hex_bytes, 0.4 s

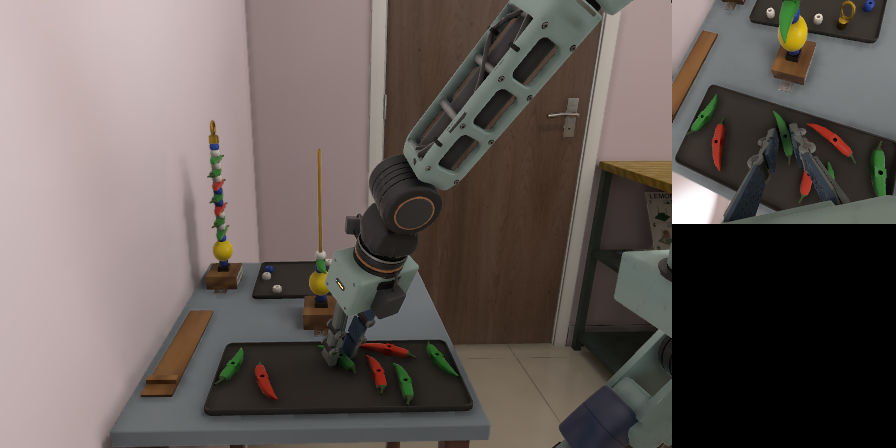R 7 380 596, -24 91 35, 82 0 57, 22. Camera 1170, 0 30 95, 100 0 0

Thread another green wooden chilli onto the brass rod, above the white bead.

8248057C07F8803810EF4
